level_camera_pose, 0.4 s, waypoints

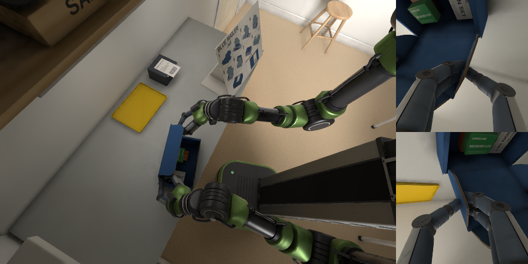R -14 657 286, -69 66 -28, 16 -25 -96, 0, tips 0 -7 144, 12 6 145, -12 7 146. L -61 656 81, -50 66 56, -56 25 -79, 0, tips 0 10 143, 12 -2 144, -12 -7 146. Base. Camera 1617, 8 92 38, 100 -9 0
R496664322431566472516475404000t500500500i500500500m500500500 L485664270450566556444525421000t500500500i500500500m500500500 B500500500

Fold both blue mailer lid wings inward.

R499666318415552489496474403000t500522488i500481489m500482491 L489666273428551547461526412000t500479489i500513493m500516492
